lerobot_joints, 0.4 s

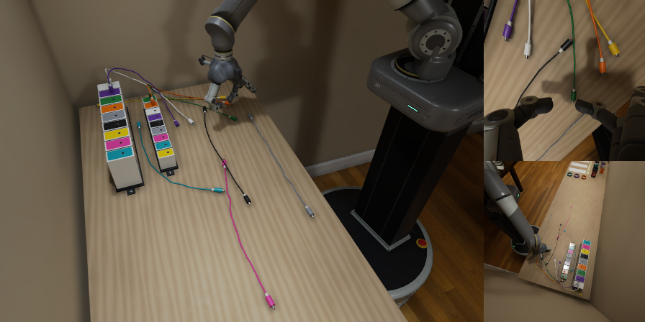R joints 44 46 -2 98 -4 43 97, 467 -398 73, 3 3 -100, -93 -36 -4, 36, tips 0 -31 158, 30 122 159, 0 29 160, -30 125 157. Torso joints 834. Base. Camera 929 532 813, -35 -62 -70, -87 50 0
{"j1.pos": 44.1, "j2.pos": 45.6, "j3.pos": -2.0, "j4.pos": 97.9, "j5.pos": -4.3, "j6.pos": 42.7, "j7.pos": 96.5, "grip.pos": 24, "thumb_x.pos": 0.0, "thumb_y.pos": -31.0, "thumb_z.pos": 157.9, "index_x.pos": 30.3, "index_y.pos": 122.4, "index_z.pos": 159.1, "middle_x.pos": 0.0, "middle_y.pos": 28.6, "middle_z.pos": 160.1, "ring_x.pos": -30.3, "ring_y.pos": 125.1, "ring_z.pos": 156.6, "t1.pos": 834.2, "forward.pos": 0.0, "left.pos": 0.0, "turn_left.pos": 0.0}

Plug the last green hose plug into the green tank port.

{"j1.pos": 44.4, "j2.pos": 49.1, "j3.pos": -3.1, "j4.pos": 99.0, "j5.pos": -4.0, "j6.pos": 41.4, "j7.pos": 96.3, "grip.pos": 24, "thumb_x.pos": 0.0, "thumb_y.pos": -30.6, "thumb_z.pos": 158.0, "index_x.pos": 30.3, "index_y.pos": 125.4, "index_z.pos": 156.2, "middle_x.pos": 0.0, "middle_y.pos": 28.1, "middle_z.pos": 159.9, "ring_x.pos": -30.3, "ring_y.pos": 125.1, "ring_z.pos": 156.4, "t1.pos": 834.2, "forward.pos": 0.1, "left.pos": 0.0, "turn_left.pos": 0.0}
